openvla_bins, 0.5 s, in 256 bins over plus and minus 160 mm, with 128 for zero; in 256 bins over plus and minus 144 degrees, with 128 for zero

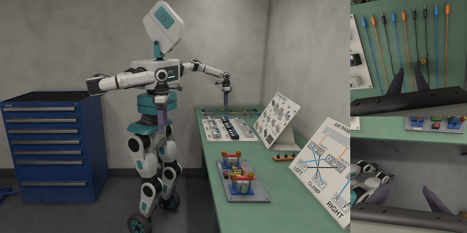R -60 53 1182, 1 96 29, -12 29 -95, 100. L 452 -103 2128, 3 97 24, 0 -24 97, 34. Base. Camera 602, -2 -96 -29

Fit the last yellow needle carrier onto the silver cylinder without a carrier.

128 128 128 128 128 128 200 127 127 176 130 124 128 68 128 128 128
